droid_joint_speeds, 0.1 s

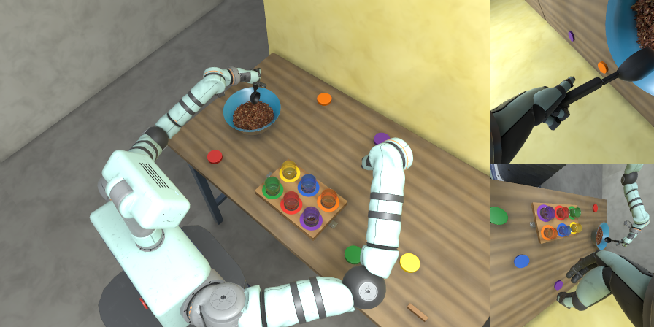R joints 82 54 -41 77 120 -104 -50, 618 -215 328, 61 -20 -77, -23 88 -41, 26, tips 13 20 104, 17 59 105, 4 59 105. L joints 40 46 -4 83 59 -50 -64, 688 405 230, 80 48 -36, -50 86 4, 0, tips 55 -81 66, 19 -34 51, 4 -36 46. Torso joints 265. Base. Camera 58 -500 1292, 26 49 -83, 76 -64 -13

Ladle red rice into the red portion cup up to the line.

[0.00, 0.00, 0.00, 0.01, 0.00, 0.00, 0.00, 0.68, 0.000, 0.000, 0.000, 0.000, 0.000, 0.000, 0.000, 0.000, 0.000, -0.13, -0.15, -0.13, -0.22, -0.11, 0.43, -0.29, 1.00, 0.000, 0.000, 0.000, 0.000, 0.000, 0.000, 0.000, 0.000, 0.000, 0.000, 0.000, 0.000, 0.00]
